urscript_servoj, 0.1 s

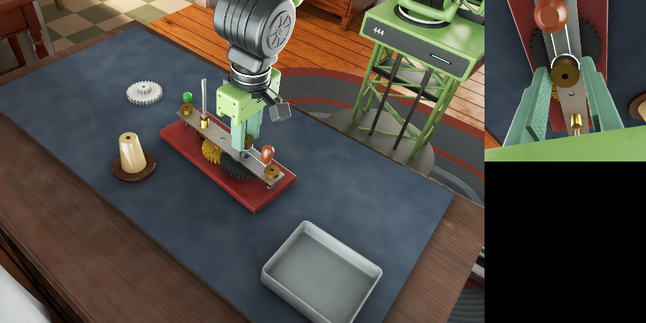R joints -4 42 94 0 44 88, 905 61 98, 0 0 -100, 100 10 0, 33. Torso joints 583. Camera 1302 413 606, -51 -46 -73, -71 71 5
servoj([-0.0714, 0.7383, 1.6460, 0.0022, 0.7605, 1.5438])
rq_move(175)
set_torso([0.583])

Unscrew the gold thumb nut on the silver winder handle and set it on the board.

servoj([-0.0711, 0.7381, 1.6465, 0.0038, 0.7595, 1.9000])
